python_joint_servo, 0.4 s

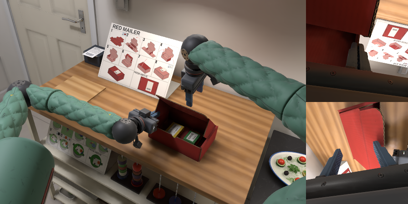R joints 132 32 -111 103 112 -81 -24, 751 -76 253, 24 -2 -97, -97 4 -24, 68. L joints 87 42 -86 132 15 -88 85, 740 70 109, 96 -5 -27, 6 100 2, 2. Torso joints 462. Base. Camera -2 -335 817, 69 39 -61, 52 -85 4
right.servo_j([2.309, 0.566, -1.943, 1.792, 1.947, -1.412, -0.417])
right.gripper.move(0.068)
left.servo_j([1.525, 0.734, -1.501, 2.312, 0.268, -1.540, 1.491])
left.gripper.move(0.002)
torso.move(0.462)
base.move(0.000, 0.000, 0.000)

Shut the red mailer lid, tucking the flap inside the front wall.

right.servo_j([2.297, 0.576, -1.957, 1.875, 1.918, -1.361, -0.346])
left.servo_j([1.523, 0.735, -1.500, 2.311, 0.268, -1.540, 1.495])
left.gripper.move(0.000)
torso.move(0.463)
base.move(0.000, 0.000, 0.001)
